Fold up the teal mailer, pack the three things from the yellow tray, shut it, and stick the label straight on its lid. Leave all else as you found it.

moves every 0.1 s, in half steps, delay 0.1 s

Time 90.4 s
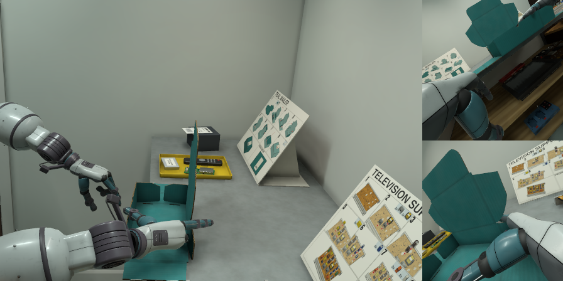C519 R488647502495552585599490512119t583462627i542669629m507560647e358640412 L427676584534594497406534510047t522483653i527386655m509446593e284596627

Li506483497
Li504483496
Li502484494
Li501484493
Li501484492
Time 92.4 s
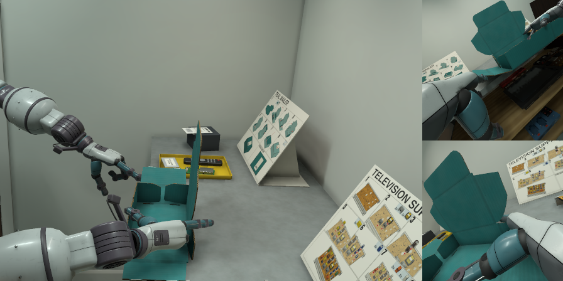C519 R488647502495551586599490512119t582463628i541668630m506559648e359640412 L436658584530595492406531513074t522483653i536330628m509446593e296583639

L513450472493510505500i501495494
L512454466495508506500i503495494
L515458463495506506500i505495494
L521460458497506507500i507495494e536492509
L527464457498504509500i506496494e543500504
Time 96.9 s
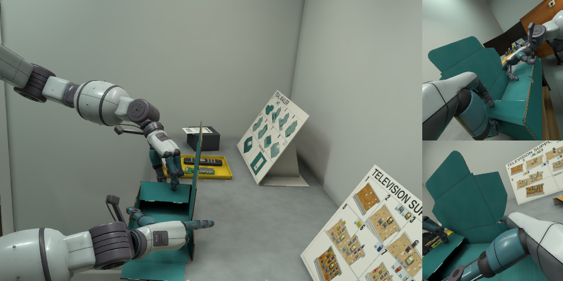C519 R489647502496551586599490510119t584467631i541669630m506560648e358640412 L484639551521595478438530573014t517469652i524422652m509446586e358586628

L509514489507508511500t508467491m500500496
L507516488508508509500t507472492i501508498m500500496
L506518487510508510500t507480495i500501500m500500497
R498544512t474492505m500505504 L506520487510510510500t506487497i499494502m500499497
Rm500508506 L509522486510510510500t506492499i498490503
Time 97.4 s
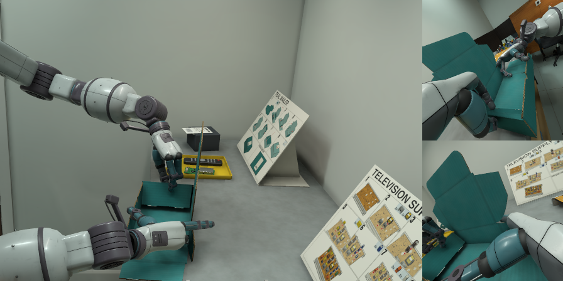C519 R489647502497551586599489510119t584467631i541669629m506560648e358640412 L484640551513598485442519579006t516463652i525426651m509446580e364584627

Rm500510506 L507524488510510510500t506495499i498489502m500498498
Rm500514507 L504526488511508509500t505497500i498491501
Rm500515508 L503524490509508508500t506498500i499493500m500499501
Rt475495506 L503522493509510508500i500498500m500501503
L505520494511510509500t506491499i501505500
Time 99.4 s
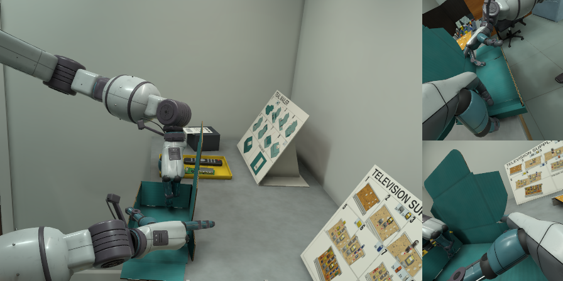C519 R489647502497552585599490509119t582462627i542669629m507559647e358640413 L483648550494597523474476593017t519466653i523412654m509446584e386576616

Lt500492498i501508499m500500502
Lt501486497i502516497m500500499
Lt501482496i503518496m500500496
Lt501485497i502510498
Lt500488498i500500501m500500496
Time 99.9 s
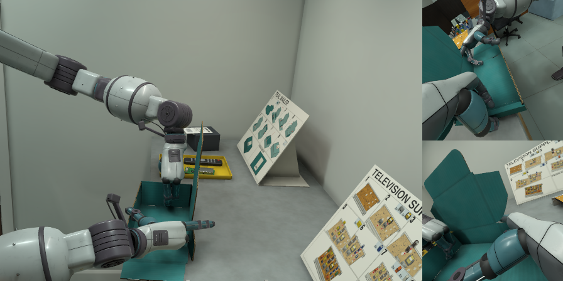C519 R489647502497552585599491509119t582462627i542669629m507559647e358640413 L482649551494597525475475593007t519462653i525426652m509445585e386576616

Lt500492498i499493502m500500496
Rt494499503i502507493m499505504 L504512498t500495499i498491502
Rt513501492m498509506 Lt501496499i499492501
Rt513501492i503505494m497511507 Lt502497500i499494501m500501501
Rt514502491i504505494m496513507 Lt502497500i499496501m500501503
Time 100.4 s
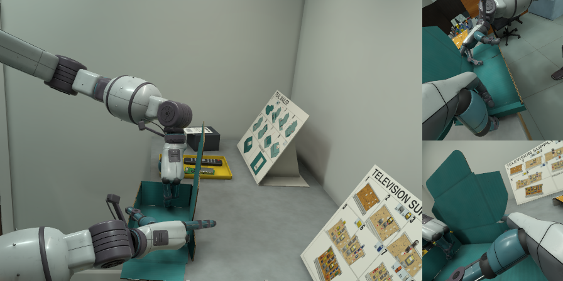C519 R489648502497552585599489510119t588463624i542674624m507558646e358640412 L482649550494597525475475593013t519464653i523416654m509444581e387576616

Rt512502492i505504494m497515508 Lt502497500i499497501m500501505
Rt511503493i507504494 Lm500501505
Rt511503493i508504494m499515508 Li500498500m500500505
Rt511504493i509504494m501514508 Lm500500504
Rt511504492i508504494m501514508 Lm500500504
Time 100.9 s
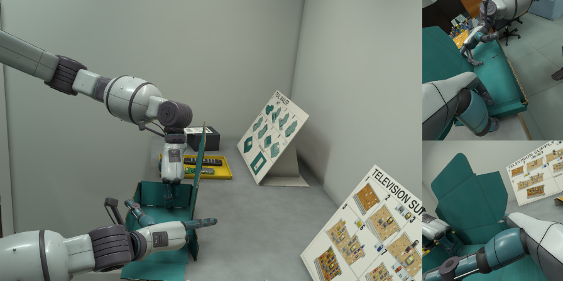C519 R489648503497550587599487511119t608467611i545677620m506560645e357640412 L483649550494597524475475593016t519465654i522412655m509446586e387576616

Rt511504490i505501498m502512507 Lt502497499
Ri500499501m501511507 Lm500500503
Ri496494507m499509506
Ri493491511m498506506 Lt502496500
Ri493493508m498504505 Lt502493499i500503499m499500500
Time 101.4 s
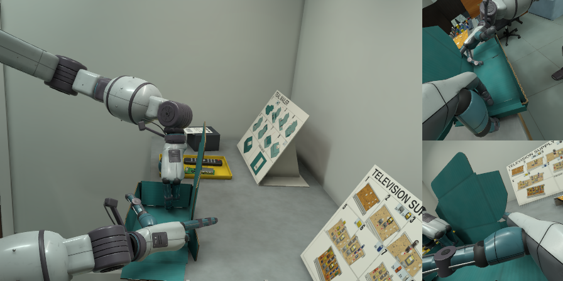C519 R489648503497551586598486511119t620471600i544675621m507561644e357640412 L483649550494597524475475593017t520466653i523411655m509445590e386576616

Ri496495506m498503504 Lt502492499i500504500m500500497
Rt493497508i500502497m498503504 Lt502493499i500503500m500500496
Ri504507491 Lt502494499i500501500
Rt492497508i508505493m499504505 Lt502496499
Rt495498505i513507490m500505505 Lt501496499i499499500m500501500
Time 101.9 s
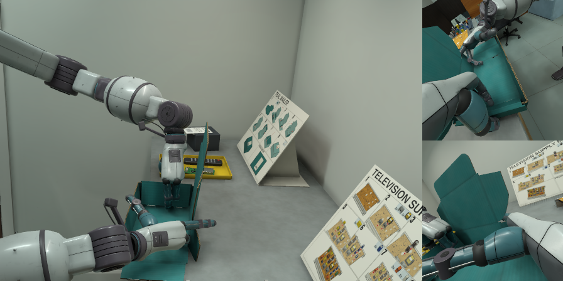C519 R489648503498551586598485511119t614469608i538676621m506558644e358640412 L483649550494597524475475593015t520465653i523413655m509445587e387576616

Ri513505492m501506506 Lm500501501
Rt498498500i513503494m501507506 Lt501496500i500498500m500501502
Ri507498501m501507506 Lm500500503
R496536502i499493509m501508506 Lt502496500m500500503
Ri491491512m499508506
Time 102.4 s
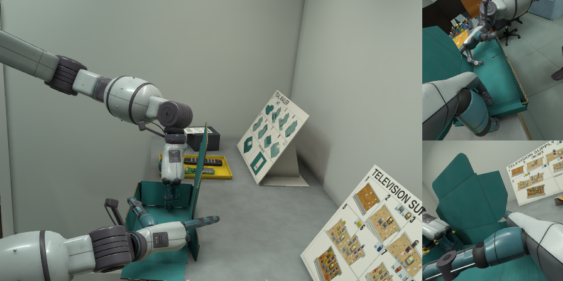C519 R489648503497550587598486511119t610469612i550680615m507559644e358640412 L483649550494597524475475593017t520466654i522411654m509445588e387576616

Ri486491511 Lt502496499m500500502
Ri487492509m498507506
Ri490496504m498506505 Lm500500502
Ri498503497m498505505 Li500501500
Ri508509490m498505505 Lt502493499i500504500m500501500
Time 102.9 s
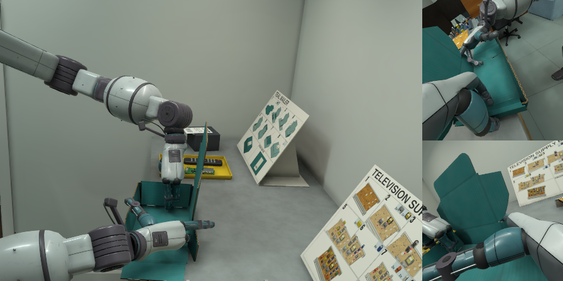C519 R489648503498551586598485512119t610468611i532670627m506559644e358640412 L483649550494597524475475594017t520465654i522411654m509445589e386576616

Ri514510488 Lt502491498i500506499m500500497
Ri514509488m499505505 L502508504t503482495i502514497
Ri514506490m500505505 L501506506t504471491i503523494m500500496
Ri513501496m501506505 L501504506t505466488i504525492m500500496
Ri511499498 L502504504t505467487i503517494m500500496
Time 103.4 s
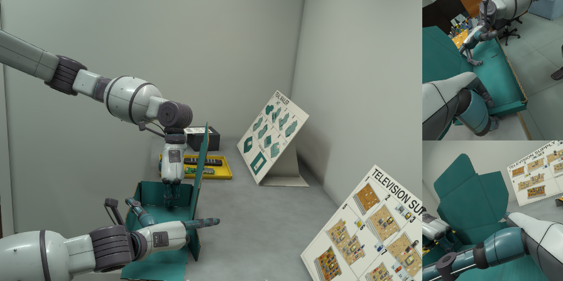C519 R489648503498550587598486511119t610468611i545683612m506559644e358640412 L482649551494597525475474593005t520460652i524426652m509444587e386576616

Ri506499500m501506506 L502502504t506466487i502513496m500500496
Ri499502497 Lm500500497
Ri493504495m499506505 L505502504m500500497
Ri488505494
Ri488505493 L503500503i502513495
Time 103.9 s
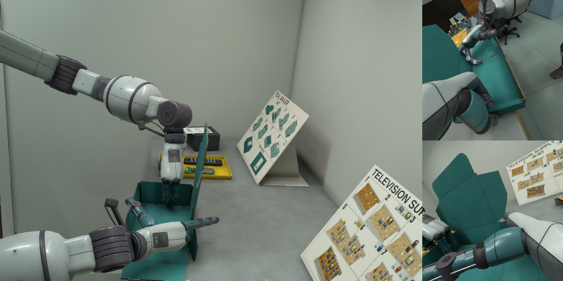C519 R489648503497550586598486511119t610468611i544682614m507559644e358640412 L482649552494596526475473593002t520457652i525428652m509440585e386575616

Ri491504494m498505505
Ri499500500m498504505
Ri509497505 L506498502
Ri512492510
Ri511488514m499505505
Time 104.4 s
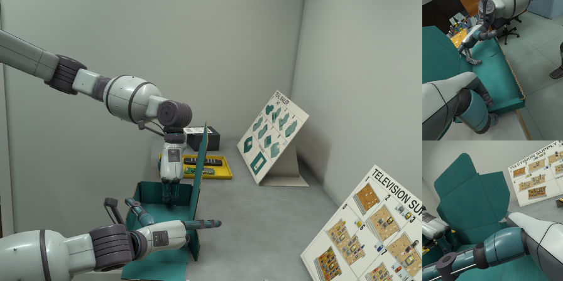C519 R489648503498551586598485512119t610468611i537683612m506558644e358640412 L482649552494596526475473593002t520456652i525428652m508439585e386575617

Ri511487514m500506506 Li502513495m500502498
Ri510487512m501507506 Lt506469487
Ri508490508m501508506 L504496501
Ri502497502m501509507
Ri496507493m500510507
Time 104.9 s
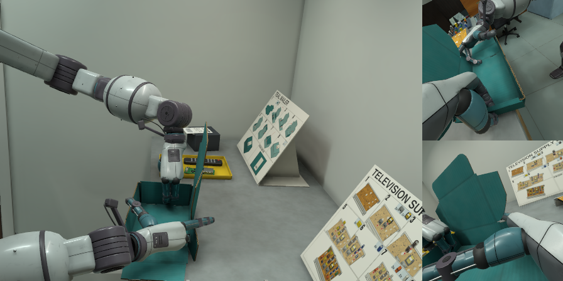C519 R489648503498550587598486511119t610468611i548667629m507558644e357640412 L482649552494596526475473593002t520456652i525428652m508439585e386575617

Ri489513487m499511507 Lt507469487m500502499
Ri489513486m498511507
Ri489510487
Ri496505493m497509506 L506502502497498500500t504481493i501508497m500501499
Ri505499502m497508506 L504504501500500500500t500497499i500501499m500501500
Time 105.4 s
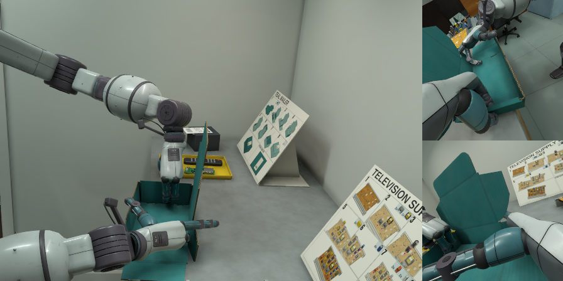C519 R489648503497551586598485512119t610468611i533683612m507560644e358640412 L482648552494596526475473593002t520456652i525428652m508439585e386575617

Ri512495507m498507506 L504506501502500501500t500501500i500499500m500500501
Ri512493509m499506505 Lt500501500m500501500
Ri511488513m500505505 L504500501497498500500t500501500i500501500m500499500
Ri511486513m501504505 L503494503490498500500i500501500m500500499
Ri509487512 L503490505484498497500t501502499i500500499
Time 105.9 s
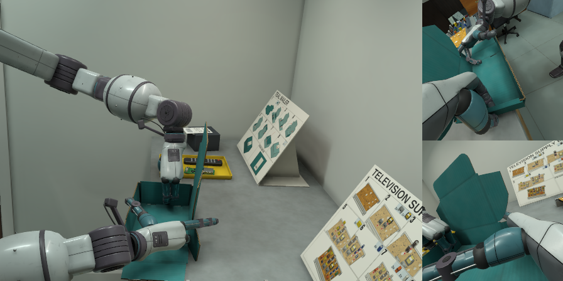C519 R489648503498550587598486511119t610468611i544675622m506559644e357640412 L482648552494596526475473593007t520459653i524424653m508438585e385575617

Ri504493506m501504505 L504494508478498495500
Ri496502498m500505505 L501500508472498493500
Ri489511490m499506505 L501502508465500492500
Ri489513487 L501500511464500491500t501500501i498494502m500507508
Ri489512486m498506505 L503504513466500491500t502494500i500500501m500507506
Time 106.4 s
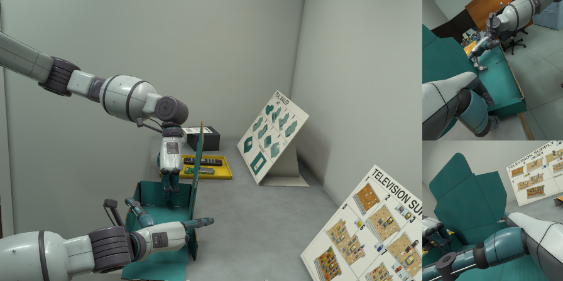C519 R489648503498550586598485511119t610468611i541675622m507559645e357640412 L482645552500600503474497596010t520461652i524422652m508439585e376580621

Ri493505493 L501510511472500493500t502488497i501508498m500505502
Ri501504494m498506505 L501520511i502512497m500500497
Ri512502496m498505505 L502524507t501490497i501508498
Ri513498501 Lt501497499i500501500m500500497
Ri512493508m499505505 Lt500499500i499498501m500500497
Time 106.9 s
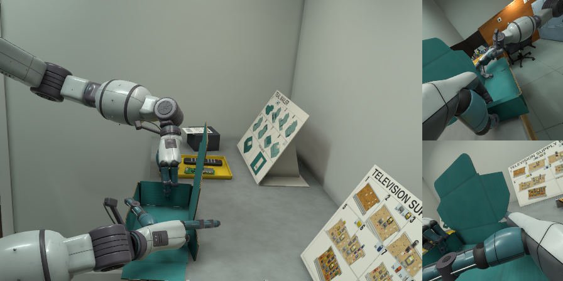C519 R489648503498551586598485512119t610468611i538684611m506559644e358640412 L482645553505599488474513596004t521458652i524424653m508442585e372584622

Ri511487514m500504505 Lt500500501i499496501m500501498
Ri510488512m501504505 Lt500502501m500502499
Ri507489510m501504505 Li500497501m500503501
Ri501494506 Li500499500m500503503
Ri494500502m500505505 L503514503t501492498i501509498m500502504
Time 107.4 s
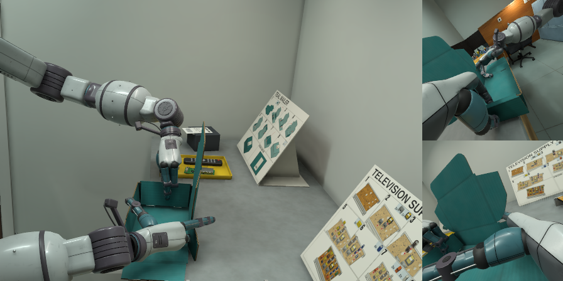C519 R489648502498549587598486511119t610468611i549669627m507559645e357640412 L482645552505599488474513596009t521461653i523418654m509444583e372584621

Ri488504498m499505505 L503512503t502481494i503520494m500501502e500496503
Ri489509491m498505505 Lt503471489i505529489m500500499
Ri489510489 Lt503471489i504523491m500500497
Ri495508490 Lt504470488i503516494m500500497
Ri504506491m498506505
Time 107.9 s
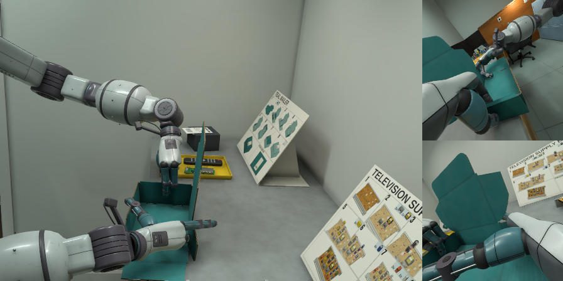C519 R489648503498551586598485512119t610468611i533679618m506559645e358640412 L482645553505599488474512596000t521456652i525432651m509443582e372583622

Ri513502497m498507506 Lm500501498
Ri512497502m499507506 Lt503473489i502517493m500501498
Ri511491510
Ri511488512m501508506 L504512495499500502500
Ri510489510
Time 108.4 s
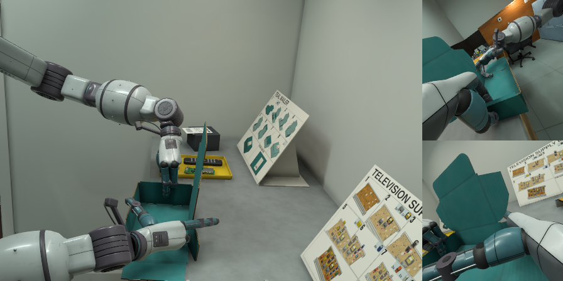C519 R489648503498550586598486511119t610468611i543676620m506559645e358640412 L482645553504599488474513596000t521454652i525431651m509444579e372583622

Ri507492508m502508506
Ri500497504m501508506 Lt504475490i503515494m500500499
Ri493502500m499507506 L505516497t503478492i502512496
Ri489509492 L504522495t503480493i501510496
Ri489510489m498505505 L504528495t503482494i501509497
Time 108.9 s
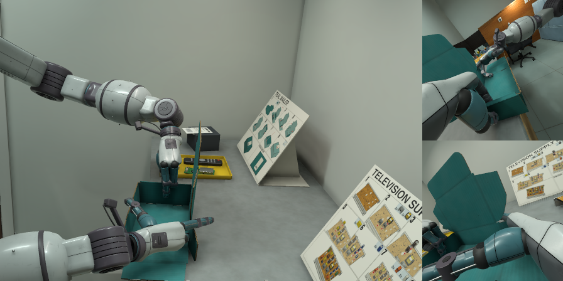C519 R489648502498550586598486511119t610468611i544671626m507560645e357640412 L482645553505599488474513596000t521454652i525431652m509444578e372583622

Ri489505493 L504534495t503483494i501508497
Ri495505493m498504505 L505540497t502484494
Ri505503495m498503504 L504544498t502485495
Ri513500500m498502504 L504548498i501507498
Ri512494506m499501504 L504548498
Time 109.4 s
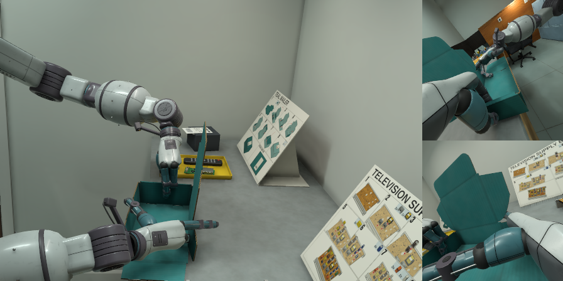C519 R489648503498551586598484512119t610468611i535681614m506560645e358640412 L482646553506599488474513596000t521454651i525430651m509443578e372584621

Ri511489511m500500503 L504550498
Ri511487512m501500503 Lt502486496i501506498
Ri510492508
Ri506495505m501500503
Ri500501500m501500503
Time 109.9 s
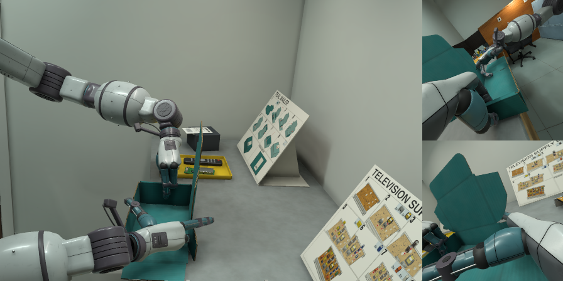C519 R489648502498549587598485511119t610468611i548669627m507560646e357640412 L482646553506599488474513596000t520455652i525431651m509443576e372584621

Ri493508492m500500503
Ri489513486m499501503
Ri489511487m499501504
Ri490510487m499501504
Ri498502498m498502504
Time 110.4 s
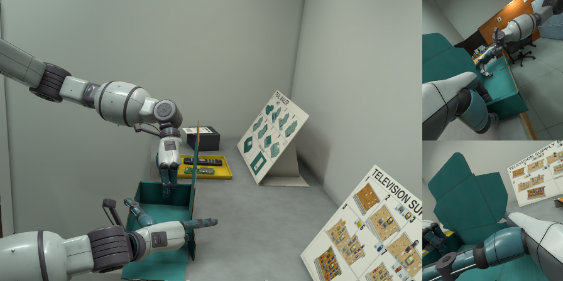C519 R488648502498551586598484512119t610468611i537681614m507560646e358640412 L482646553506599488474513596000t520455652i525431651m509443576e372584621

Ri505496506m498503504 L507516501500500503500t501492498i500503499m500500501
Ri508493510m498505505 L504530501499500504500t499500500i500501500
Ri509495506m498506505 L504536498t500501500i500500499
Ri512497502m499509506 L501532498t500501500i500499500m500500501
Ri513499498m500511507 L502528501
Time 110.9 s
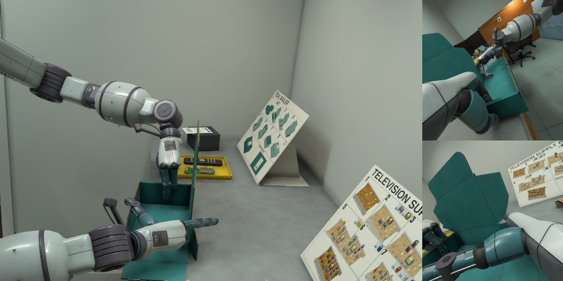C519 R489647502498551586598484511119t610468611i542678619m506559646e358640412 L482647553507599488474513596001t520458652i525431651m509443576e372585621

Rm501512507 L500524503499500507500t501501500i500497501
Ri503499500m501513507 L500520503t501506500i499493501m500502504
Ri494497504 L500516503t502514500i498486502m500502506
Ri487496507 L500512503t501516500i497482502m500505513
Ri487496506m498511507 L500510503t501515501i498482502m500501513
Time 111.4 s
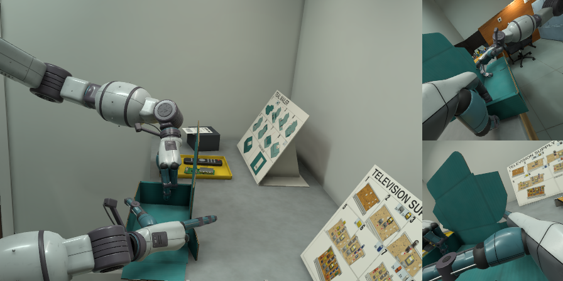C519 R488648502497551586598486511119t610468611i546676620m507561645e357640412 L482646553505599488474513596014t521467652i524420653m509445579e372584622

Ri487496506m498510506 L506508499t500512501i498484501m500499517
Ri493499501m498508506 L512506494502502507500t500509501i499489501m499497514
Ri501502498m497507506 L516498493505502509500m499498513
Ri511504494m497506505 L515488494508500509500i500499500m499497509
Ri513504494m498507506 L511472493511494509500m500498507
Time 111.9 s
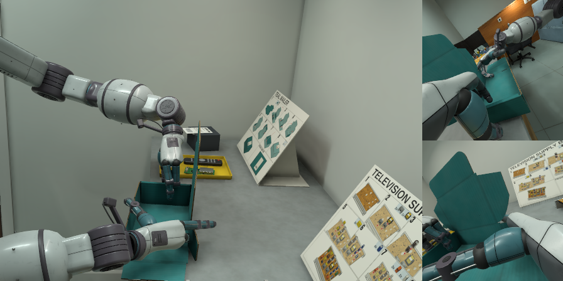C519 R489648503498552586598484511119t610468611i534674624m506559645e357640412 L483643553502599490474511596040t521483654i521400655m508445599e375582621

Ri513504494m499509506 L508452491516486508500m500501500e517458514
Ri513503494m500510507 L503454484518478507500m500503495
Ri512503494m501511507 L502468476513470506500
Ri508504494m501511507 L499492466506464505500m500501497
Ri501505494m502511507 L502502460502462501500m500501497
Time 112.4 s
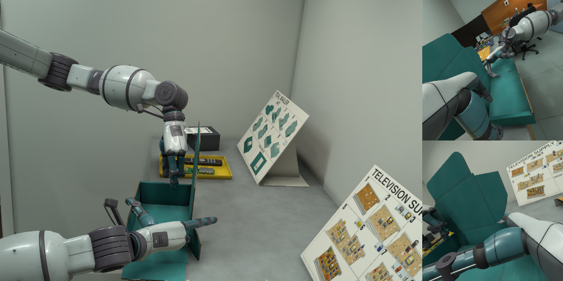C519 R489648503498550587598486511119t610468611i549676621m507559645e357640412 L484632549497600502457497590039t521483654i522401655m508447598e378575624

Ri493505494m500511507 L501510457500462500500
Ri488506493m499510507 L500514456498462499500m500500498
Ri488505493m498508506 L501518457498462499500m500498497
Ri489505493m498507506 L502526463497466500500
Ri496503495m498505505 L503542471497476500500e495522491
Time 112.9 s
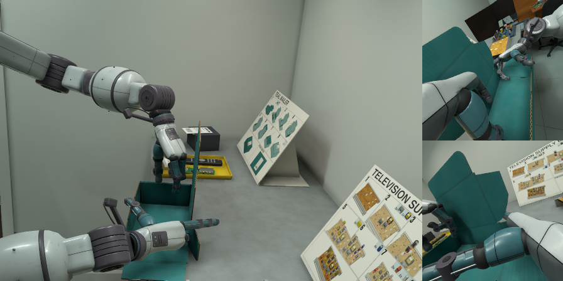C519 R489648503498551586598485512119t610468611i536683612m507560645e357640412 L483633538497600500429498570040t521483654i521401655m508446594e376578623

Ri506502496m498504505 L503568487500488500500
Ri509497504m498504505 L503578497
Ri512495506m499504505 L504566501
Ri512496504 L504548501
Ri513499499m500506506 L503542500
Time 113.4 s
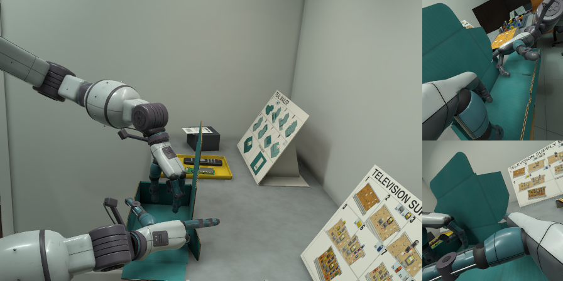C519 R489648503498551586598485511119t610468611i542679617m506558644e357640412 L483647536497600500423498564040t521483654i521401655m508445593e374584620

Ri511503494m501508506 L503534500
Ri506504494m501509507
Ri498505493m501510507
Ri490504495m500511507 L502512501
Ri487500501m499510507
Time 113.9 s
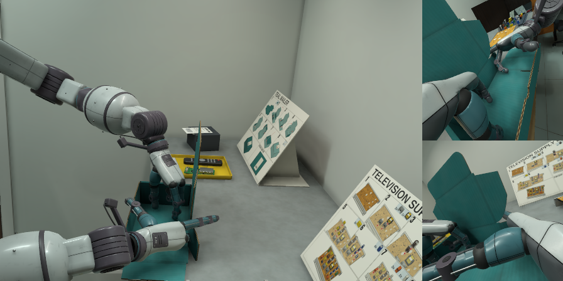C519 R489648502498550586598486511119t610468611i548682612m507560645e358640412 L483651536498600499423499564040t521483654i521401654m508445593e374586619

Ri487493509m498510507
Ri493490512m498508506 L504512501500500503500
Ri502494508m498507506 L504518501
Ri508498502m498506505 L504524501
Ri512498502m498505505 L502528501
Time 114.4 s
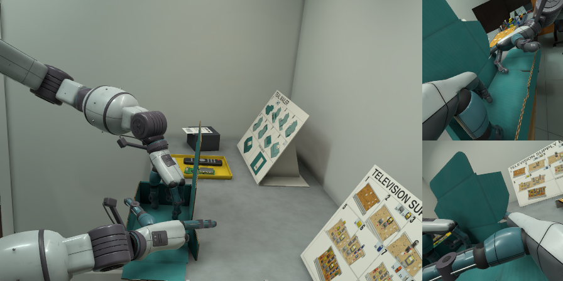C519 R489648503498552586598484512119t610468611i536675622m506560645e358640412 L483651536499600498423500564039t521483654i521402654m508445593e373586619

Ri512499500 L502532501
Ri512498501m499504505 L502536501i500498501
Ri510499500m500503505
Ri505501499m501503504 L500538503
Ri497503497
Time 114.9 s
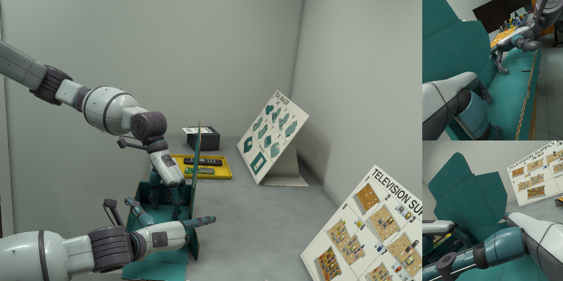C519 R489648502498550587598485511119t610468611i549674622m506560645e358640412 L483651535499600498423501564040t521484653i521403654m508445593e373586619

Ri490503497m501503504 Li500496501
Ri488506493m500502504
Ri488506493m499501504 Lt501498500i501495501
Ri492505493 Lt501498499
Ri492505493
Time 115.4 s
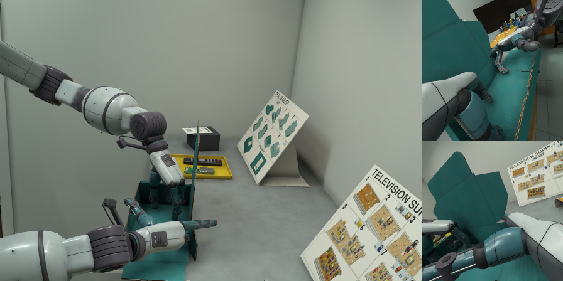C519 R489648502498551586598485512119t610468611i535680617m507560646e358640412 L483651535499600498423501564039t521484653i521402655m508445593e373586619

Ri502502496m498501504 L502540501
Ri505502497m498502504 L502538501i500495500
Ri507500500 Li500494500
Ri508504495m499504505
Ri510504494m500506505 Lt501497501
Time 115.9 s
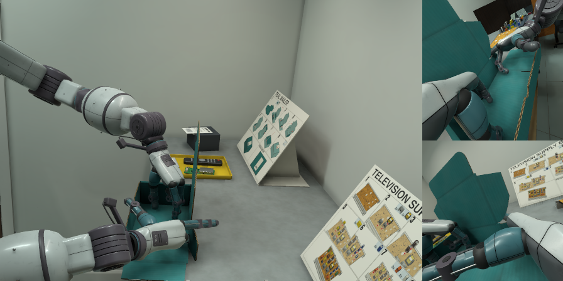C519 R489647503498551586598484512119t610468611i535680617m506559646e358640412 L483651536500600497423501564040t521484652i522402654m508445593e373586619

Ri511504494m501507506 Li500494501
Ri508503494m501508506
Ri502503494m502508506 Li500494501
Ri495504493m501508506
Ri489505493m499508506
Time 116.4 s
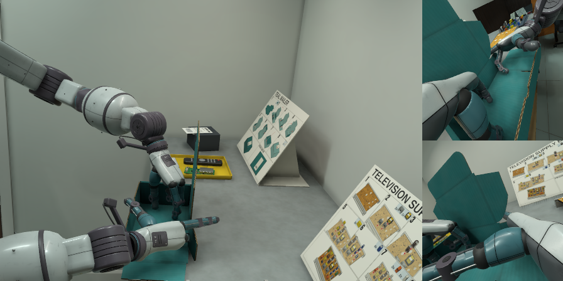C519 R488648502497551586598485512119t610468611i544683612m508560646e358640412 L483651536499600498423501564039t521483653i522402654m508445593e373586619

Ri488505493m498507506
Ri492501498m498506505 Li499493501
Ri501495507m498505505
R507508501499500502500i505491513m498504505 Lt500498500
R504510495499504504500m498503504
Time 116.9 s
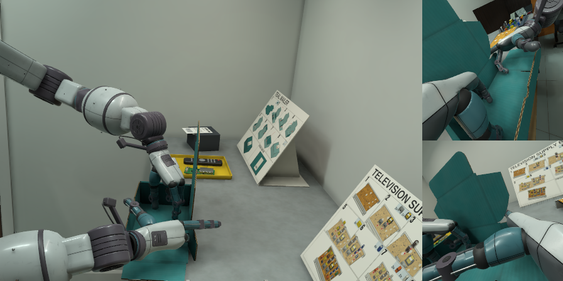C519 R488648502498552585598484512119t610468611i534684611m506561646e358640411 L483651536500600498423501564039t521483653i521402655m508445593e373586619

R500512490499508504500i504493508m498503504 L502540501i500492500
R497504485499510504500i504493508m500505505e478498490 Lt500497500
R498492477497512503500i504494507m501505505e484494469 L499538502i499491500
R503480464498508506500i502498502m502504504e496490458 Li499491500
R505472450499504507500i499503497m501499499 L500538500t499497500
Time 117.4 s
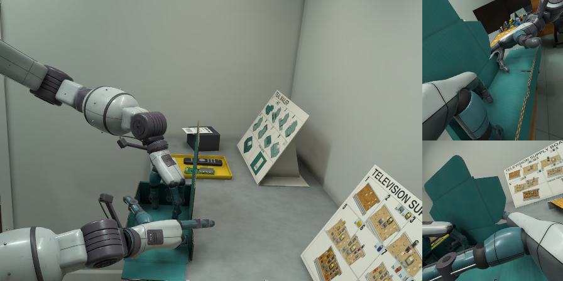C519 R488645499503553585599487504119t610468611i540673625m506566653e354640407 L483651536499600498424501564040t522484653i522402655m508445593e373586620

R503466430500504510500i497505495m500497497 L500540500
R496466417499506514500 Lt499496500i498490500
R487462412499508517500i499501498
R477466414495508519500i500500499 Li498489500
R449476438483500515500
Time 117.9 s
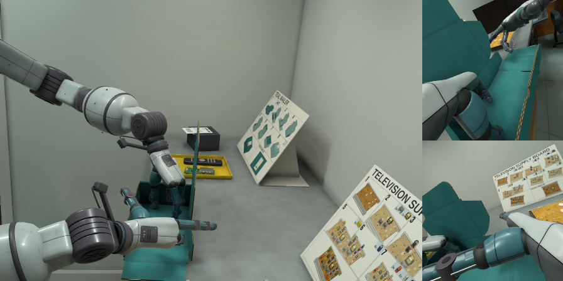C519 R485634479503554584600497499119t610468611i538677620m506564651e351636395 L483651535499600498424501564040t522484653i522402654m508445593e373586619

R420488466471490507500 Lt499495500
R399496485465484505500e459478439 Li498488501
R395496490462482505500e465476441
R395496490461482507500 Lt500495500
R398496489462482505500
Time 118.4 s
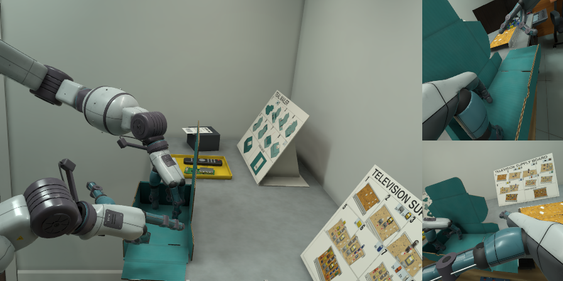C519 R462631470494574567600503506119t610468611i538677619m506564651e342630380 L483651536499600497424501565039t521483653i521402655m508445593e373586620

R404500494464482507500 Li499488500
R417504504462484505500 Lt501496500
R436508518461484507500 Li498487499
R453512529461486507500
R464514535461486504500
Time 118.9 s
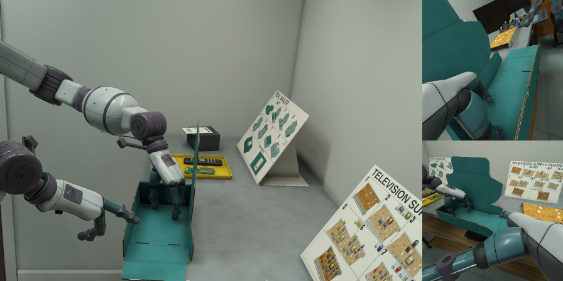C519 R439631469485591538598510516119t610468611i538677619m506564651e345626372 L483651536499600498424501565039t522483653i521401655m508445593e373586620

R464514538461486504500
R464514538461488504500 Lt501496499i498487500
R464512535462488503500 Lt502496499
R478510524475492503500
R494506511489496504500 Lt502497500
